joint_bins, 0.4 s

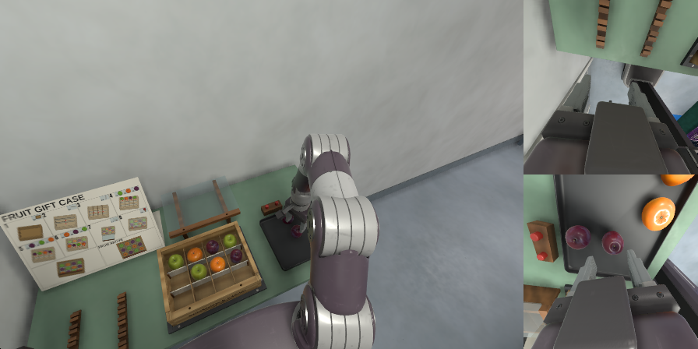R joints 25 38 38 83 1 21 42, 416 -351 95, 0 0 -100, -92 -38 0, 58. L joints 50 10 46 108 -1 15 -49, 244 406 169, 0 0 -100, 0 -100 0, 70. Torso joints 808. Base. Camera 16 -33 884, 63 -28 -72, -40 -92 0

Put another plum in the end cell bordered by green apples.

131 130 127 125 128 130 124 157 128 128 128 128 128 128 128 189 128 128 128 128
